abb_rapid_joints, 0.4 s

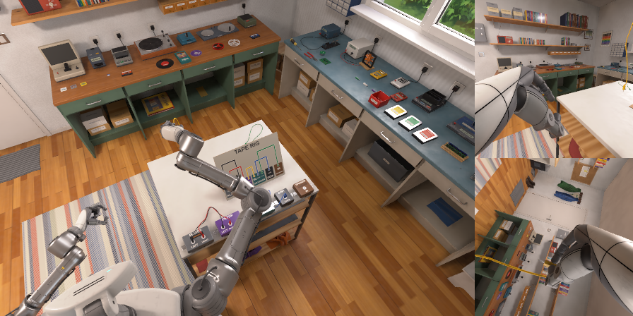R joints 74 53 -40 105 52 -54 -35, 789 -139 568, 92 -10 -37, 13 99 5, 0, tips 18 40 122, 19 61 123, 7 48 68, -12 46 60. L joints 4 54 -16 137 23 -46 74, 566 253 248, 39 -59 -71, -92 -16 -37, 14, tips 16 -29 122, 17 -73 124, 7 -47 80, -11 -44 71. Torso joints 801. Base. Camera -75 -320 1408, 61 -7 -79, -14 -99 -2
T_ROB_R: MoveAbsJ [74.4,53.0,-40.2,105.0,51.9,-53.9,-34.8], vmax, fine, tool0;
T_ROB_R: g_MoveTo 0.0;
T_ROB_R: Set_thumb [18.0,40.3,122.5];
T_ROB_R: Set_index [19.3,61.2,122.9];
T_ROB_R: Set_middle [6.8,48.3,68.0];
T_ROB_R: Set_ring [-11.6,46.3,59.9];
T_ROB_L: MoveAbsJ [3.7,54.4,-15.5,136.9,23.4,-45.5,74.0], vmax, fine, tool0;
T_ROB_L: g_MoveTo 14.4;
T_ROB_L: Set_thumb [16.2,-29.2,122.2];
T_ROB_L: Set_index [17.5,-72.7,123.9];
T_ROB_L: Set_middle [7.0,-46.9,79.8];
T_ROB_L: Set_ring [-10.8,-43.7,71.2];
Set_torso [801.3];
Set_base [0.0,0.0,0.0];

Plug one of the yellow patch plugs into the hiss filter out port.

T_ROB_R: MoveAbsJ [74.4,53.0,-40.2,105.0,51.9,-53.8,-34.8], vmax, fine, tool0;
T_ROB_R: g_MoveTo 0.3;
T_ROB_R: Set_thumb [19.1,46.1,120.4];
T_ROB_R: Set_index [20.3,55.2,120.0];
T_ROB_L: MoveAbsJ [3.8,54.4,-15.6,136.9,23.4,-45.6,74.0], vmax, fine, tool0;
T_ROB_L: Set_thumb [16.1,-28.9,122.1];
T_ROB_L: Set_index [17.4,-72.5,123.7];
T_ROB_L: Set_middle [7.0,-47.0,79.1];
T_ROB_L: Set_ring [-10.8,-43.7,70.9];
Set_base [-19.0,-121.3,8.8];
